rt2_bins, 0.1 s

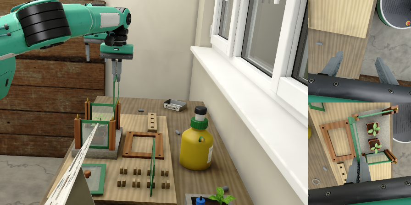R 570 -7 283, 0 0 -100, -100 1 0, 3. L 451 317 282, 0 0 -100, -100 1 0, 70. Base. Camera 668 -1088 567, 4 95 -32, 100 -2 6

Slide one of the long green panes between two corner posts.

0 128 128 125 128 128 128 255 128 128 128 128 128 128 92 128 128 128
